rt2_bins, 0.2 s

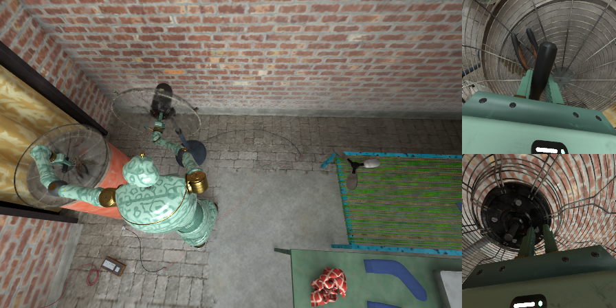R 703 20 1062, 98 -22 4, -11 -30 95, 18. L 401 684 1084, 0 0 -100, 1 100 0, 26. Base. Camera -298 -416 2359, 40 -3 -91, -17 -98 -4

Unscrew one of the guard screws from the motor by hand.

0 128 128 128 212 109 127 200 128 128 128 128 128 128 254 128 128 128
